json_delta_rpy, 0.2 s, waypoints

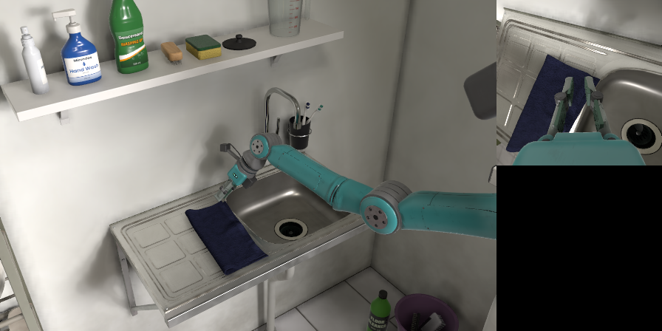R 1181 270 889, 41 43 -80, 41 -88 -26, 19. Camera 87 851 1790, 71 -44 -54, -54 -84 -2

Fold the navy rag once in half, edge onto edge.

{"arm": {"position": {"x": -28.4, "y": 5.2, "z": 27.7}, "rotation": {"roll": 0.1, "pitch": 0.0, "yaw": 0.1}}}
